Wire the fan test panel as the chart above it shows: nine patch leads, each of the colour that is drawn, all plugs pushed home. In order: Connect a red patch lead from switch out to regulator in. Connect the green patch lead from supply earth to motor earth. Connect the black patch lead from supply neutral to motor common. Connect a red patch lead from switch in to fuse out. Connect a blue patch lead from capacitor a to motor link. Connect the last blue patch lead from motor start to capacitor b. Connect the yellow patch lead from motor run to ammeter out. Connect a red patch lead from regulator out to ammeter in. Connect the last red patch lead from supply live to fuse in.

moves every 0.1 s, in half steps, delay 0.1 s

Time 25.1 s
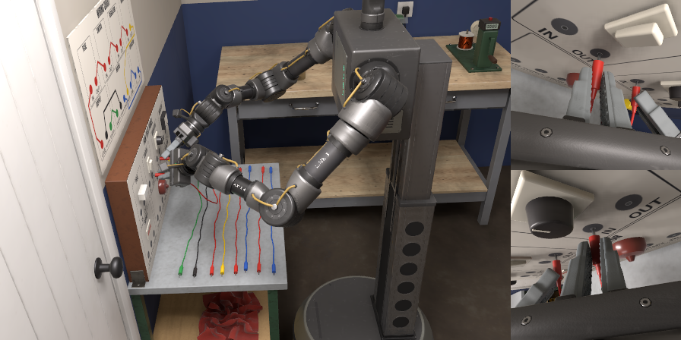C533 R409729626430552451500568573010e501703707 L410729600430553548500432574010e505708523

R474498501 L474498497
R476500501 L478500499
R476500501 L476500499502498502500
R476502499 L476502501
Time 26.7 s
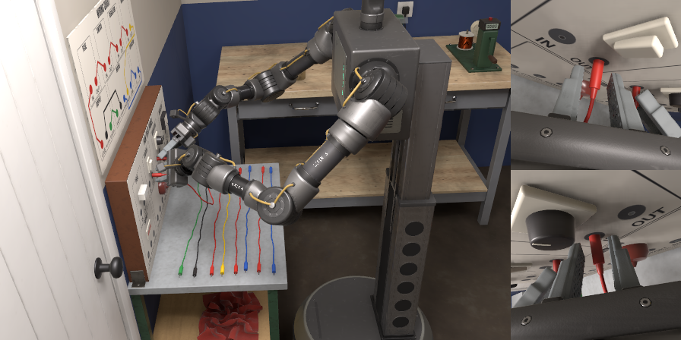C533 R407729626429552452500568573026e500703706 L409729600429552547499432574026e504708524

R556478549512518501500 L554478452490482500500
R569486563516524499500 L567486439484476497500e542520464
R567502567518530497500 L565500433480470497500
R555518563520532495500 L555518436478468497500
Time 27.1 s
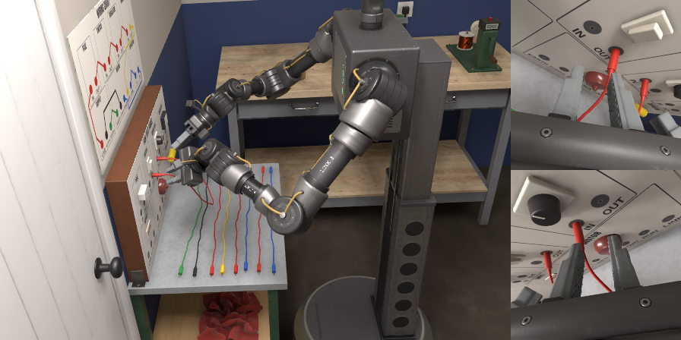C533 R420725637424556467511561578026e506704714 L420725589424557532488439579026e510710517

R543532558522534495500 L541536442480466495500
R535542558522534493500 L533544443480466493500
R529546557520534491500 L529546443478466491500
R525546557520534491500 L525546443480466489500
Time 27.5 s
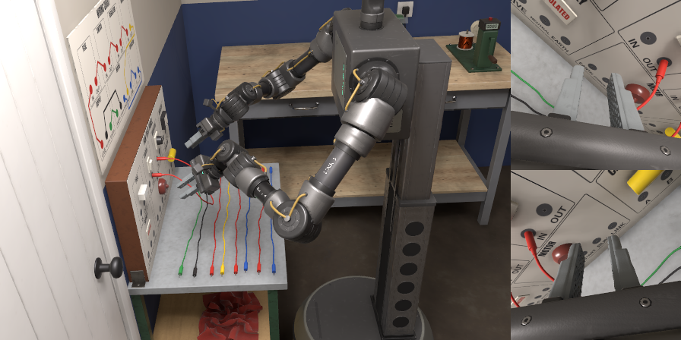C533 R429732649422562495533548581026e510706718 L429732577422562504466452581026e514711511

R519546559520534491500 L517546443480466489500
R511546559519534489500 L511546442480466489500
R505548556519534487500 L503546444483468487500
R499548556517534485500 L497548444483468485500
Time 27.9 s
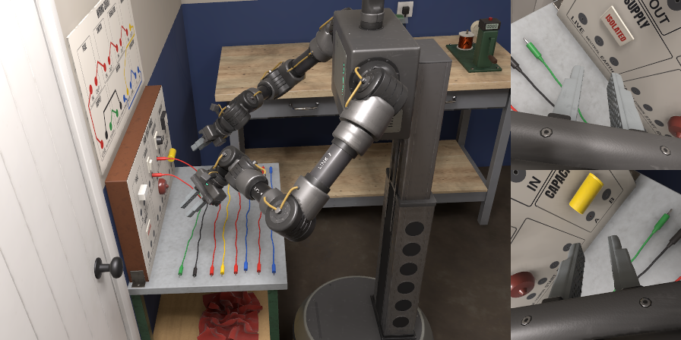C533 R432742662429567522556534576026e509705717 L432742565429567477444467576026e510706509

R493548558517532485500 L490548446485466485500
R489550558515532485500 L486550445485466485500
R486556553515534485500 L484556449487468483500
R486564549513534483500 L486564451487468481500
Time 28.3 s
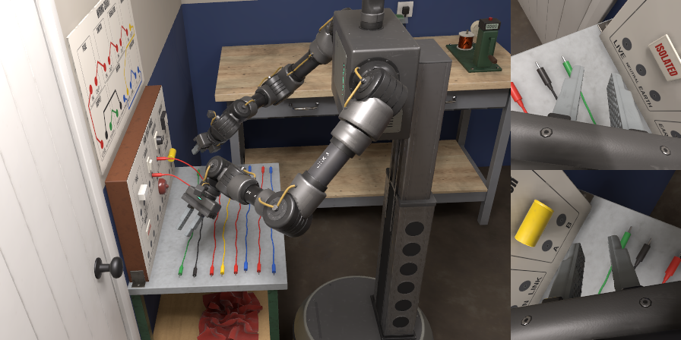C533 R430753674445570545575518563026e509708711 L430753553445570454424482562026e508708516

R488574539513532483500 L490576459489468481500
R493580532511528482500 L491580470489470483500
R497572518507522486500 L495570484493478488500
R498554508504516492500 L496552494496486492500
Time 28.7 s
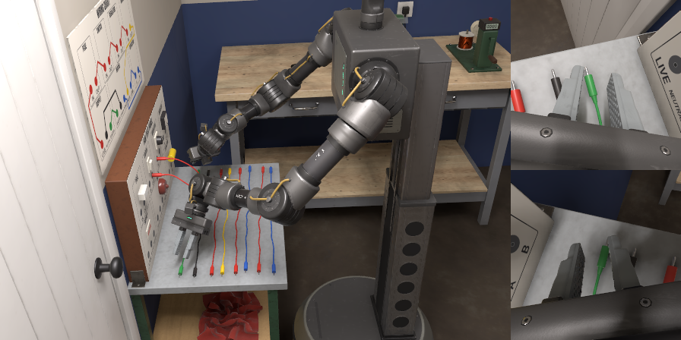C533 R428768682466571562589503546026e504709698 L428769545467571438410497544026e505710529

R500530502 L500530498498492496500
hold
hold
hold
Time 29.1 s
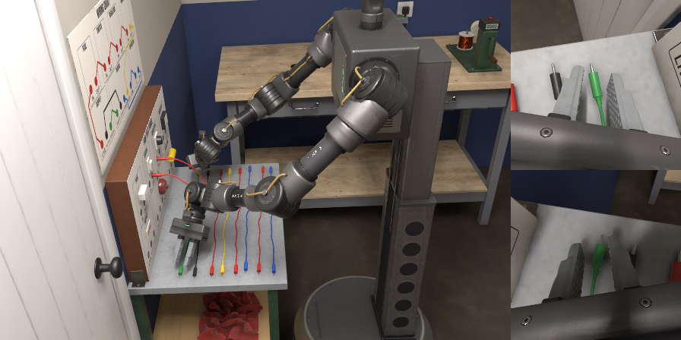C533 R428774683471571565591500541026e502709691 L428774544472571435408500540026e503709537

R498512496 L496510504
R496522492500500498500 L492522506
R494524490 L492524506500502500500
R496522496 L494522504
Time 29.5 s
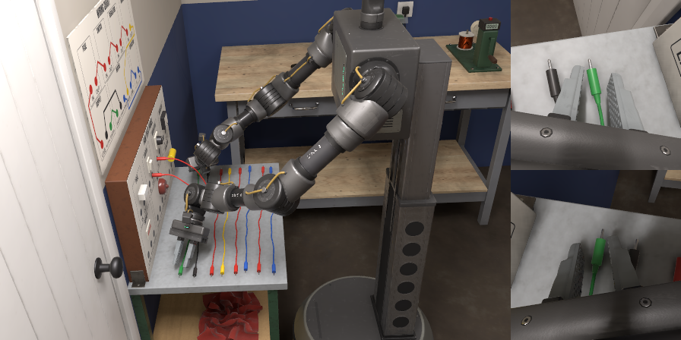C533 R428777682471571565591500541026e502709689 L427777545472571435408500540026e502709539

R498518496 L498516504
R500512500 L500512502
R500508500 L500508502
R500506500 L500506500
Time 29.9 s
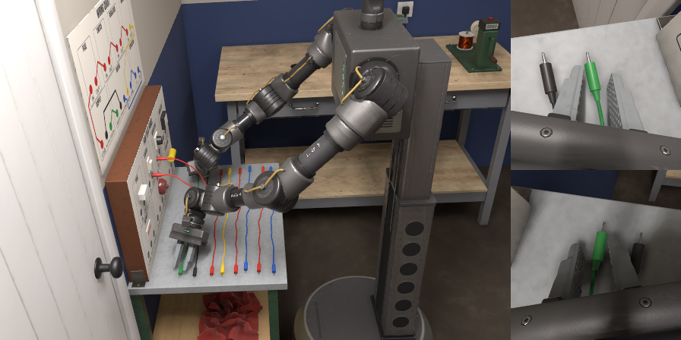C533 R427780681471571565591500541026e501709686 L426780545471571436409500541026e501709543

hold
hold
R500502498500500500473 L500502500500500500473
hold
hold
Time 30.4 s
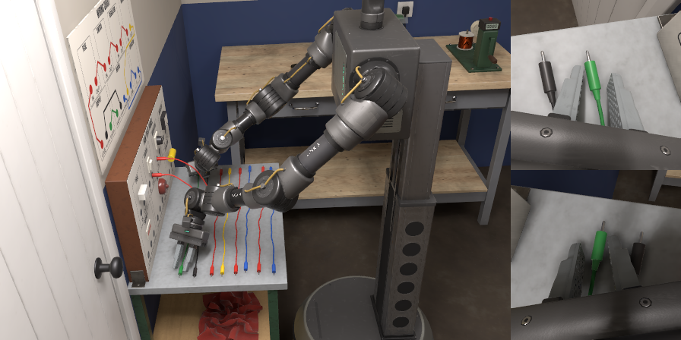C533 R427781681471571565591500541026e501709685 L426781546471571436409500541026e501709543

hold
hold
hold
R508482496498496500500 L504486502502504502500
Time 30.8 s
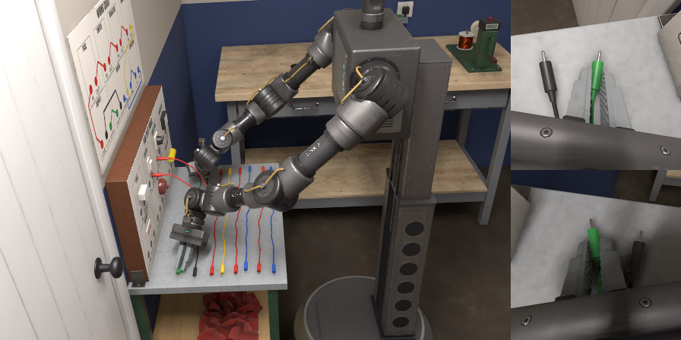C533 R427781681471571565591500541010e501709685 L426781546471571435409500541011e501709543

R520462491498492502500 L512472507504506504500
R547446488498488504500 L528460509508512506500
R575446487496482506500 L545456512510516508500
R592452492496476506500 L558458509512520511500
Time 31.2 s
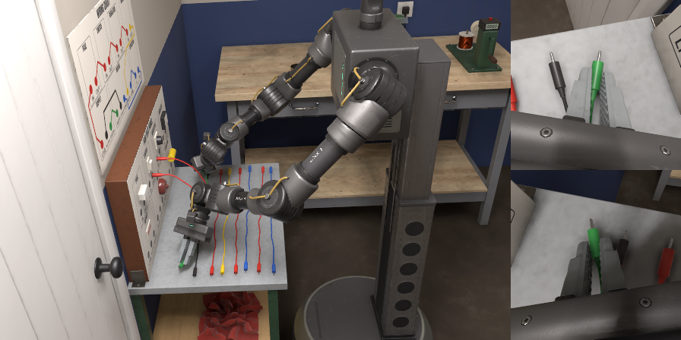C533 R434773678465571561588502548010e505711694 L430775547465572441412495547011e505711534

R600460495498474506500 L564466507514522509500
R602466495498472504500 L568472505514524507500
R601468491496472504500 L570476503516524507500
R593466480494472504500 L570480503516524507500
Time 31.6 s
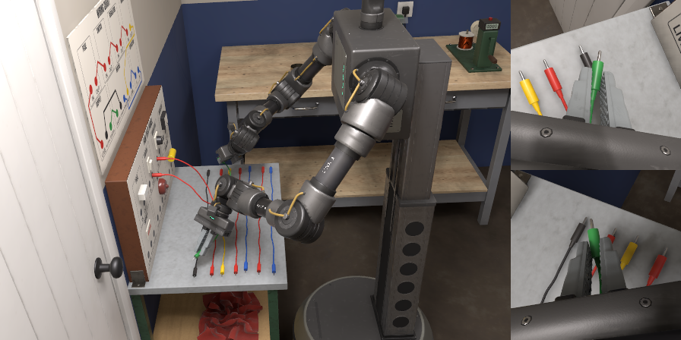C533 R455765677451571550577508564010e518714714 L444767549451575455421484559011e516714515

R581462470492470506500e520482553 L570480503516524505500
R552460458492474506500e505484530 L568480503516524505500
R518462449490480504500e496496504 L562482503516524505500
R497470424484480501500e489506479 L558482505516524505500
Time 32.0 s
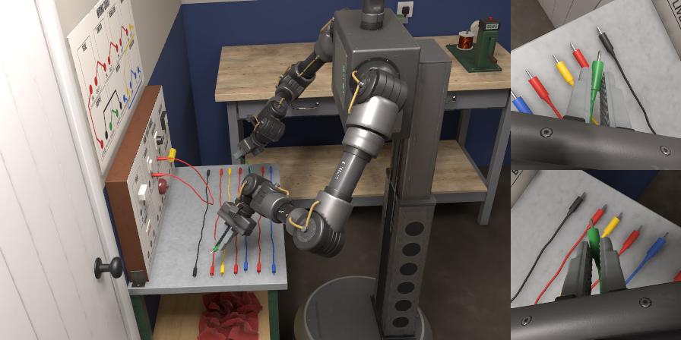C533 R469756670440572535562515577010e523711724 L458763550442576473433474570011e526712499

R491476401480478503500e482510465 L552480504516524505500
R491484389478476503500e478510457 L540478506514522505500
R497492384476474501500e476510455 L528480505512520503500
R502500380476472499500 L512484507508516502500
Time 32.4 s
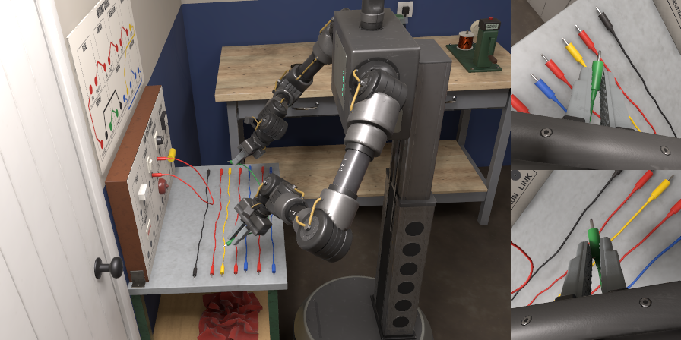C533 R467752649435574514549527583010e519713718 L468758551436576491447464577011e528701485

R504504380476472499500 L496486508506514504500
R503506382476472497500 L472484509508512506500e498486490
R504508380476470497500 L457488510510514508500
R501512382476470497500 L445494512512518511500
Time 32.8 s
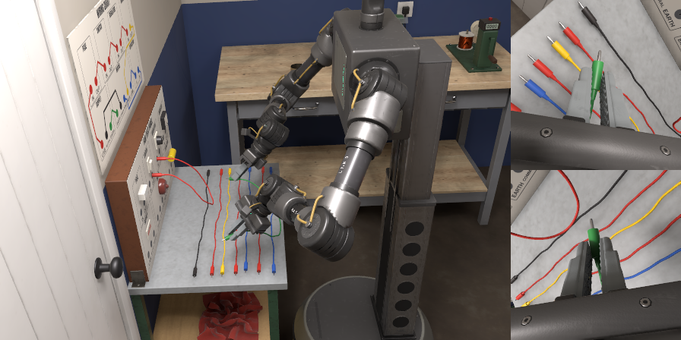C533 R468753623436576488533541585010e514715707 L465755553433574502456458579011e528696481

R495512384476472499500 L435494515513520515500
R483516391478474499500 L431498517515520515500
R468514404478478503500 L427500517515520517500
R455516436482486507500e473482471 L425504519517520515500
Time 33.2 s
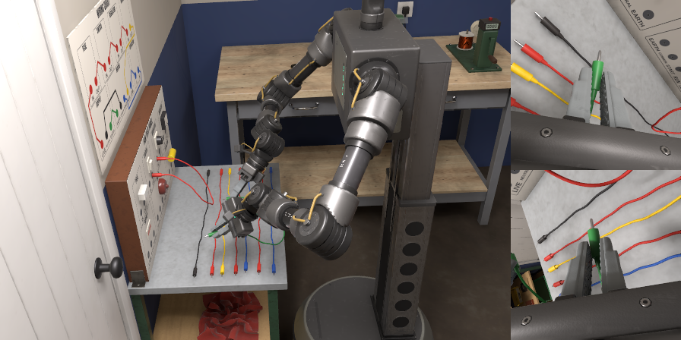C533 R465756599440572464516554582010e505710697 L452754556428566519472447580011e527694480

R439516469485496511500 L427510523517518513500
R418518492485502515500 L429516531520518511500
R400520501483504519500 L428522537520518511500
R390520505481502521500 L432528541520518509500
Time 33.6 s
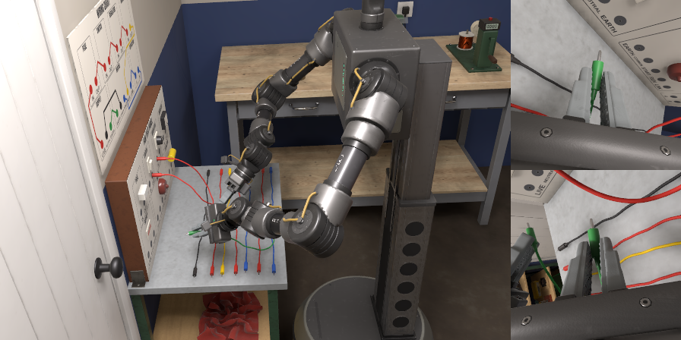C533 R451760592436562455509565576010e500707692 L436757561426556537488435575011e523696484

R390520505477500517500 L438534545518516505500
R392522505479500513500 L442534543516512503500
R398522507486500507500 L446530538512510503500
R416516506492498504500 L453520526508506502500
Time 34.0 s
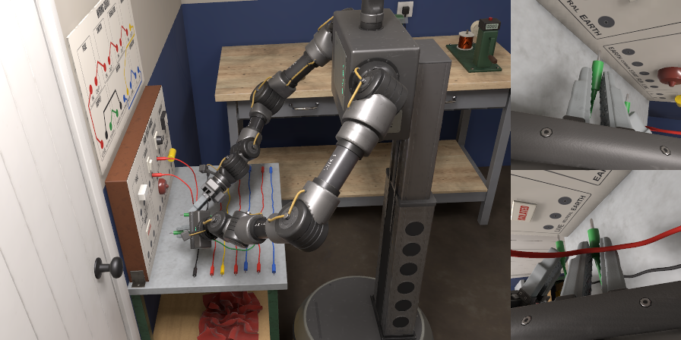C533 R429764592430548447501575566010e499707686 L423764570428548551498426567011e516701495

R436508505 L459510516506502500500
R458504504 L472504507
R474500503 L480500501500500500500
R484500503 L486500499
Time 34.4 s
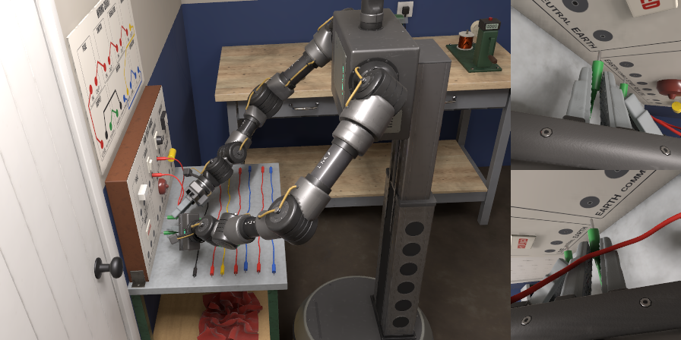C533 R416766593430546445500577564010e497705678 L415766573429545554500423564011e510703504

R490500502 L490500500
R494500502
hold
hold
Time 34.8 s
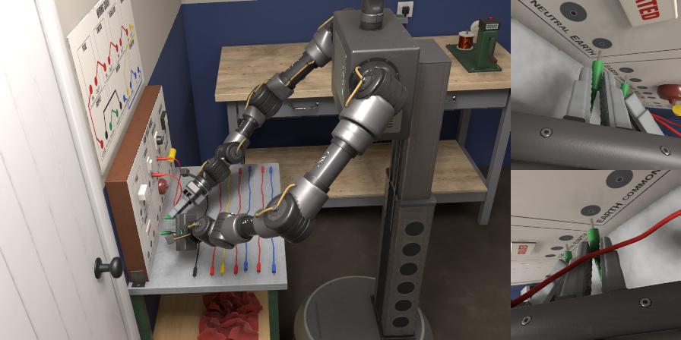C533 R414766593430546445500577564010e496704676 L414766573429546554500423564011e509703506

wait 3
R494502500 L494500502
R490502500 L488500503
R486500499 L486500503
R486500501 L486500499500502498500
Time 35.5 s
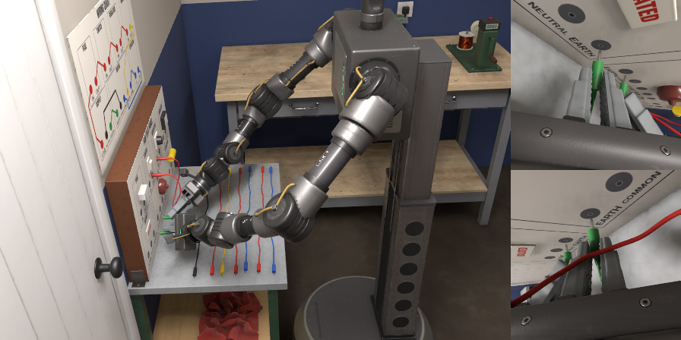C533 R413766593430546445500577564010e496704675 L412766573429545554500423564011e508703507

R484498503500498498500 L484498497500504498500
R484496503500496496500 L482496497500506496500
R478498503500496496500 L478496497500504496500
R476498503500498498500 L474496497
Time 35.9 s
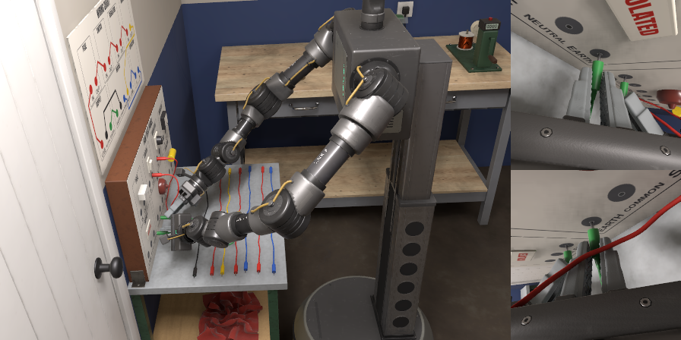C533 R411766593432547444500577564010e495703673 L410766573432547556500423564010e505701509

R478498503 L478498499500500500500
R476498503 L476498501
R476500501 L476500503
R476502501
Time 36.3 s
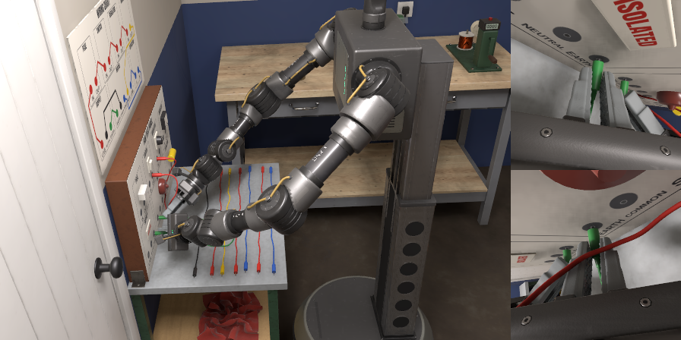C533 R410766593434548443500577564010e494701671 L409766573434548558500423564010e503700511

L484500503
R484500501
hold
hold
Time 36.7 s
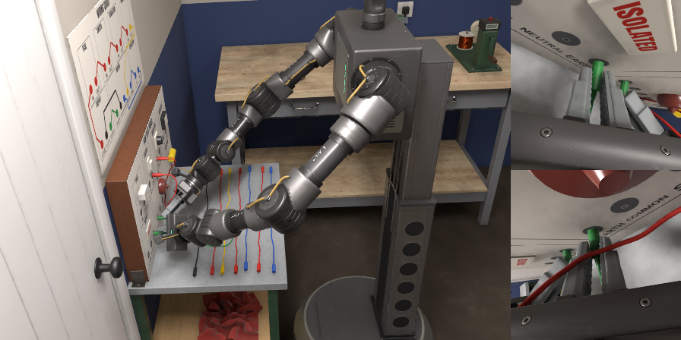C533 R409766593434548443500577564010e494701670 L408766573434548557500423564010e503700511

R492500502 L490500502
R498500502500502502516 L498500502500498502516
R500500502 L500500502
R500500500
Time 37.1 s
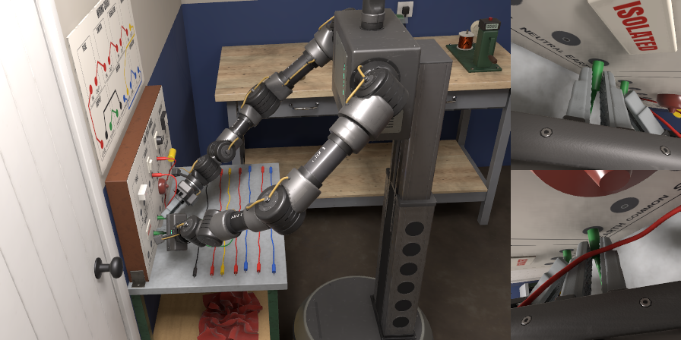C533 R409766593433548443500577564010e494701671 L408766573434548557500424564010e503700510

hold
R504498500 L502498498
R518490511 L513490489498496500500
R537478520502502500500 L523484479494492500500
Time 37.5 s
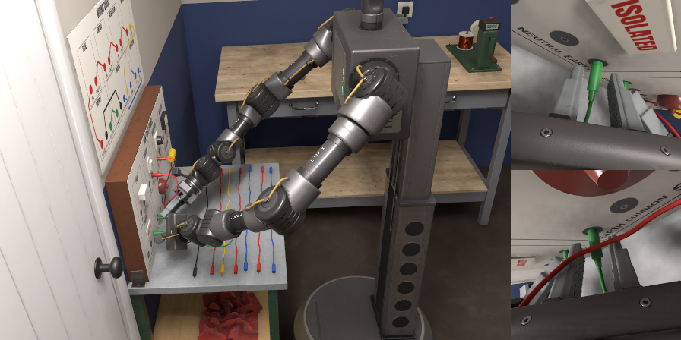C533 R409766593433547443500577564026e494702672 L408766573433548557500424564026e503700510

R563470519504506500500e500498580 L537474472490486502500e527486441
R586466510508512500500 L546468468486482501500
R596468496512516499500 L546466464484478499500
R601474483514520499500 L544470468484476497500
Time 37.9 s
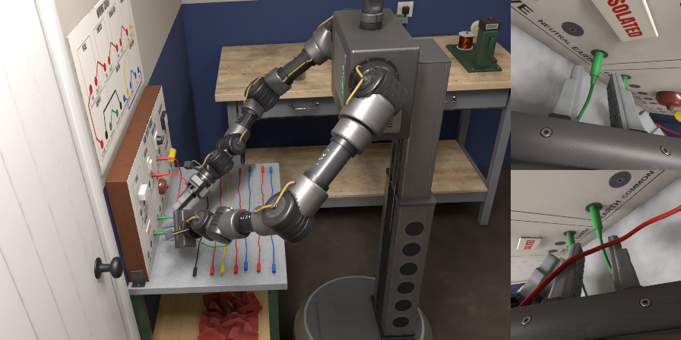C533 R421761597430549448503575567026e494702686 L415761568428551547494428569026e509698499

R601480479516522499500 L539474472484476497500
R603482485516522499500 L535478478482476497500
R602484495518524497500 L529478481482476497500
R600488505518524497500 L529480485482476495500
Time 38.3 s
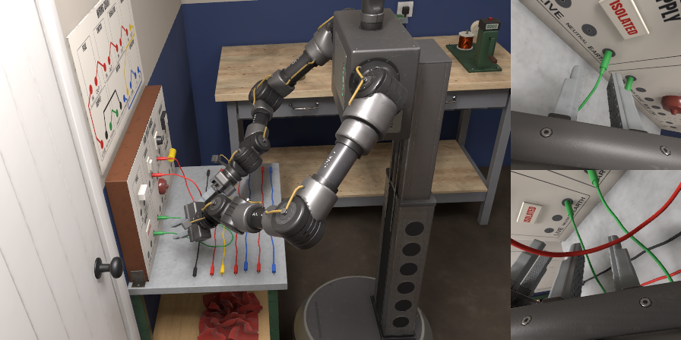C533 R442756594424555465514567573026e497705686 L423756561423557527480437575026e514696492

R583490524518526495500 L527482485484476495500
R564492549518528495500 L523486487484476493500
R545494576520530493500 L521488489482476493500
R527496599522530493500 L521490489482476493500
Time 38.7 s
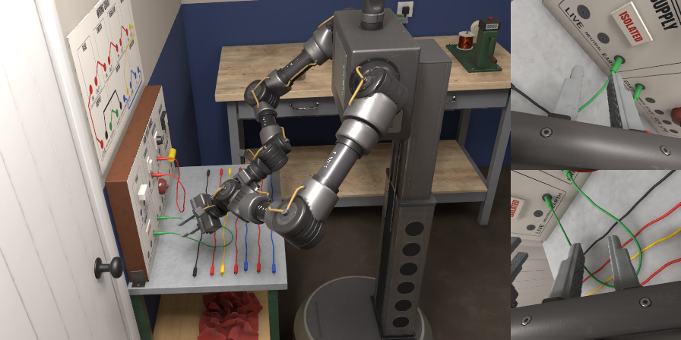C533 R460753599422561486530556577026e492700678 L429752558422562506464448577026e514696493

R513498613520530491500 L521492489484476491500
R501498616518528491500 L519498489484476491500
R493500616519528489500 L517502489484476491500
R485504615519528489500 L513508487484476489500
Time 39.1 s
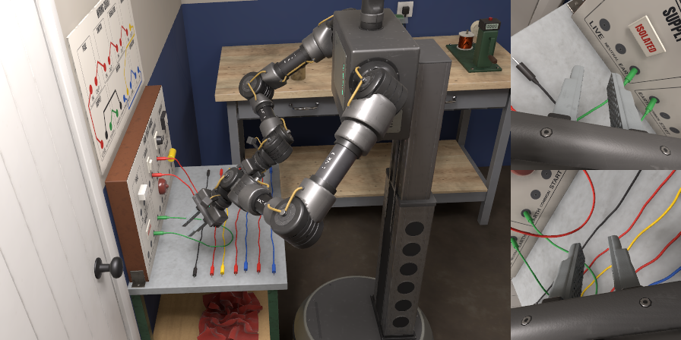C533 R464753621425566511549543576026e489695685 L433750555426566485448459575026e513700497

R477506613517528489500e517508563 L513514485485476487500
R471506611517526489500e521510559 L511518484487476487500
R463508606517526487500e528516553 L509524484486476489500
R457512602515526487500e530522543 L507530484486476489500
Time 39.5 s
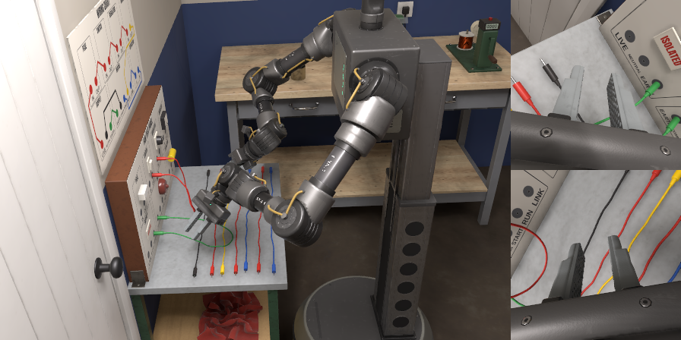C533 R459753645436569533566529569026e493697699 L436753552436569466433472569026e514707506

R447514598515526487500 L505536486487476487500
R444518590513524487500 L505540488489476485500
R440528587513526487500 L504546492489476485500
R444540580511524486500 L504548494489476485500
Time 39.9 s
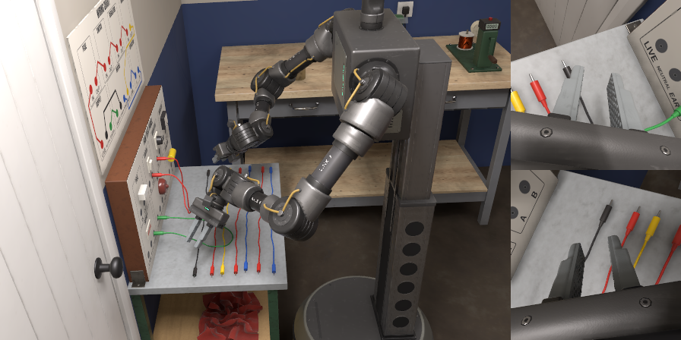C533 R449756666451571551581515557026e500703706 L437760549450571450420485558026e512711516

R455554562509522488500 L504546496491478488500
R468566545508518490500 L502542496492480490500
R483560523506512492500 L502534498494486492500
R494546506504506496500 L502526500496490494500
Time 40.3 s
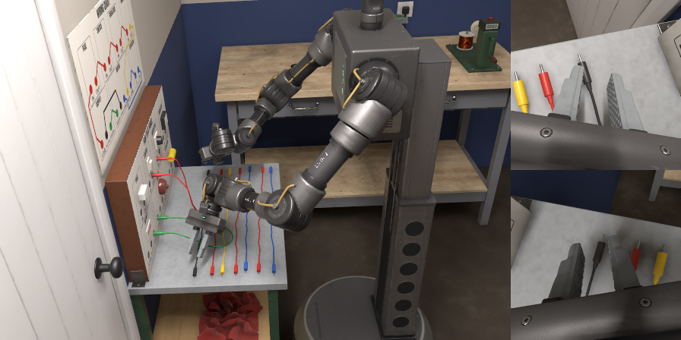C533 R439768680468571562590503543026e506711698 L438770548466570438411496545026e509713527

R498524498 L502514500
hold
R500500498
R500500498500500500500 L500500500500500498500
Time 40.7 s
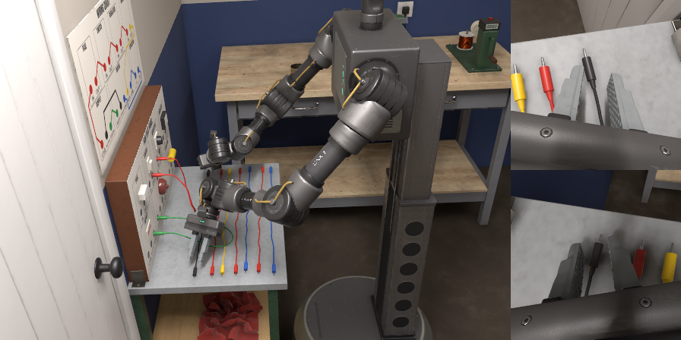C533 R439774681471571565591500541026e508714693 L438773548471570435409500540026e508713532

hold
hold
hold
R496512498 L498508490
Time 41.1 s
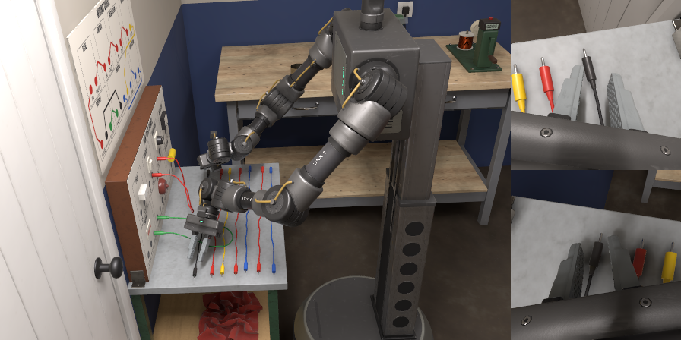C533 R439774681471571565591500541026e508714693 L438773548472571435409500540026e508713532

R492522496 L497516482
R492526494498500500500 L495522480
R492522494 L497524484502500502500
R496518498 L498522490
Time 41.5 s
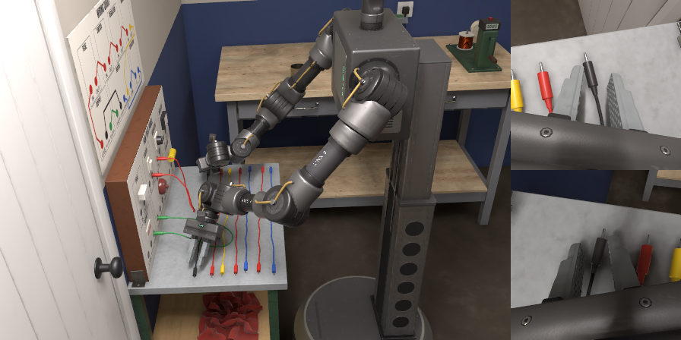C533 R437777680471571564591500541026e509716689 L437776545472570435408500540026e508713531

R500514500 L500518494
R502508500 L500512500
R500504500 L500508500
R500502500
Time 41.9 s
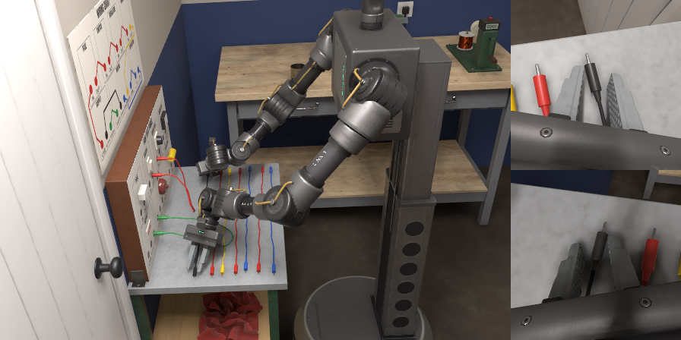C533 R437781680471571564591500541026e509717687 L437780543471571435409499540026e508713531

R500502500
R500502500500500500473 L500502500500500500473
hold
hold
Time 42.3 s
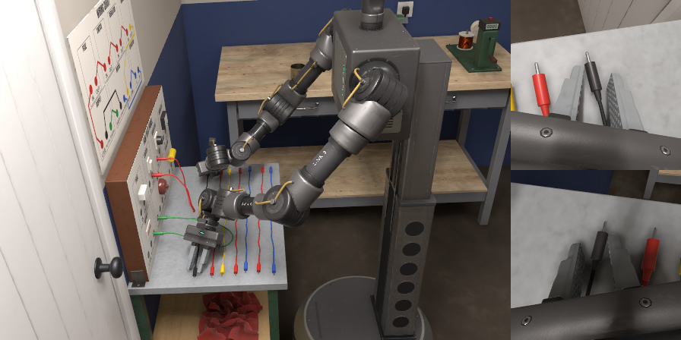C533 R437781680471571564591500541023e510717686 L437781543471571435408499540023e508713532

hold
hold
hold
R508482494500496500500 L504486504500504500500
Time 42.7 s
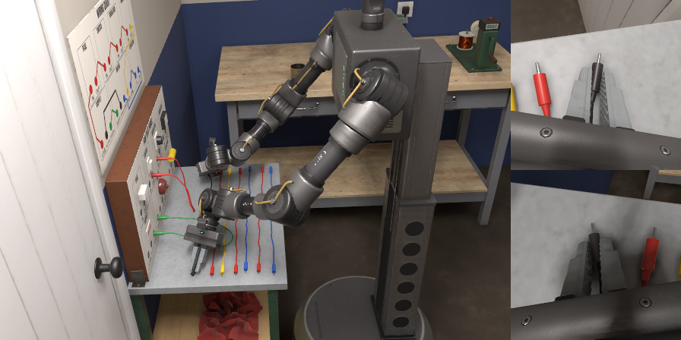C533 R437781680471571564591500541011e510717686 L437781543471571435408499540011e508713532

R521462489498490502500 L512470509502508500500
R547450488494484500500 L532458509504512500500
R573448489492480498500 L554454510504518500500
R592456492492476496500e502468594 L570458509504522500500
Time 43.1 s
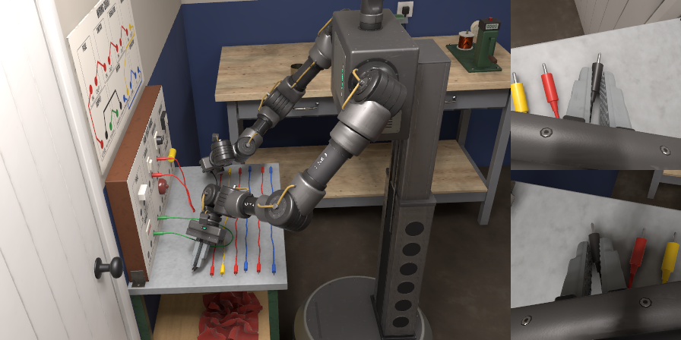C533 R441775678466572561588502547011e510715696 L440776545468572438411499545010e511714526

R600464493492476496500 L576466507504522498500
R604472495492476494500 L578474506504524498500
R604474495492476492500 L580478504502524498500
R605472491492474492500 L582480504502524498500
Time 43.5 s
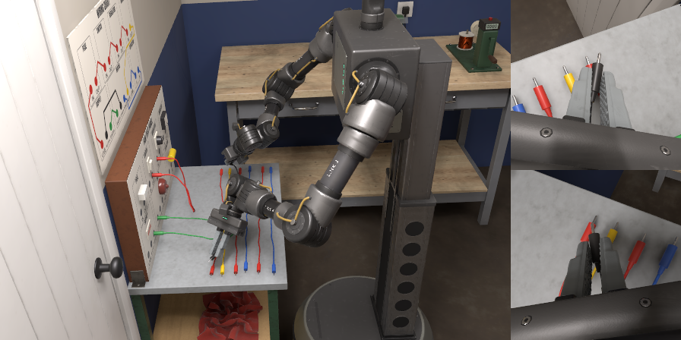C533 R462766676458576549579503562011e510707715 L456768547458574447420497559010e522717513

R597468484490472494500 L584480506504524498500
R579466478492472496500e487460531 L584478504504524498500
R554464466492474500500 L580476504504524498500
R516466455494478504500 L568476503502522498500
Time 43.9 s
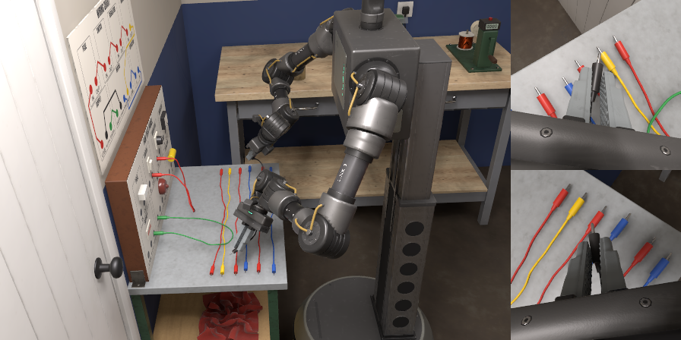C533 R481760673452581535565505576011e509699726 L473763548450575457432496573010e531715501

R489472441494480506500 L554476504502520498500
R474480421496480510500 L532476505502514500500
R469486400495476512500e457502432 L510476506502508502500
R467494390495474512500e460506422 L482476507502506504500
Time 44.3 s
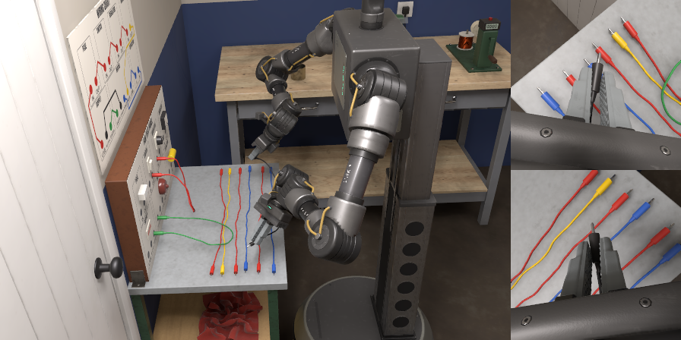C533 R481754661444579524552511585011e503696721 L485758549445576466443495582010e536712493

R471500389496476510500e469510425 L456478508502510506500
R471504391494476510500e477512425 L435480511502516506500
R471506391493476512500e483512429 L421482512504522506500
R469508390493474512500e491516434 L413486512504526506500
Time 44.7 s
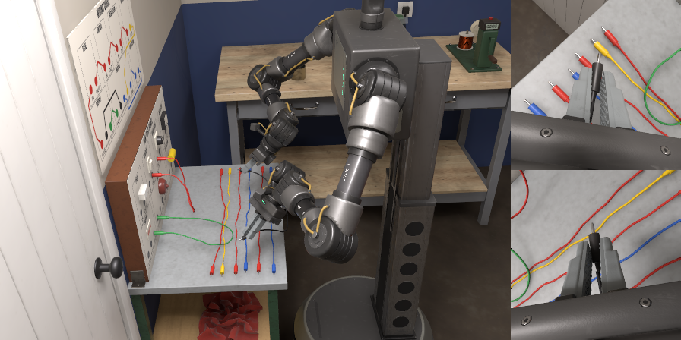C533 R475754637435575511535517592011e496698705 L477753551440575471449492586010e533711493

R465510394494474510500e499518442 L411488512504528506500
R454512406494474508500 L409492512504528506500
R443512423494476508500 L411494512506528506500
R434512453494478508500 L411498514506528506500
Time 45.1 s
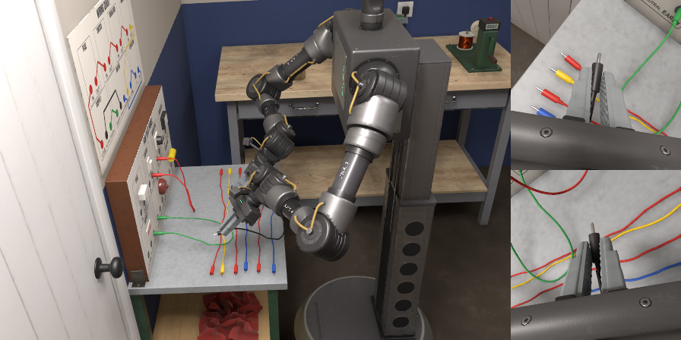C533 R467756615429570496516523596011e496703692 L458751553433572485467488594010e527707492

R427512479496482506500 L413504514506528504500
R412516494494486504500 L413512514506526504500
R402520498492488504500 L417522516506524502500
R396520499490492502500 L425536515504520502500
